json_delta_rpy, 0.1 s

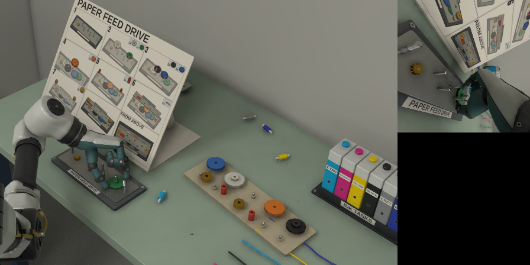R 494 -372 25, -46 -29 -84, 50 -86 2, 28, tips 13 16 124, 15 74 125, 6 45 64, -10 43 57, -22 42 51. Base. Camera -583 -401 1042, 77 -11 -63, -11 -99 5

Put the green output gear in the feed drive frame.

{"arm": {"position": {"x": 0.1, "y": -0.8, "z": 7.4}, "grip": 0.36, "thumb": {"thumb_x": 1.0, "thumb_y": -5.9, "thumb_z": -0.1}, "index": {"index_x": -0.1, "index_y": 6.6, "index_z": 0.0}, "middle": {"middle_x": 0.0, "middle_y": -0.8, "middle_z": 4.3}, "ring": {"ring_x": 0.1, "ring_y": -1.2, "ring_z": 1.6}, "little": {"little_x": -0.3, "little_y": 0.0, "little_z": 2.0}}}
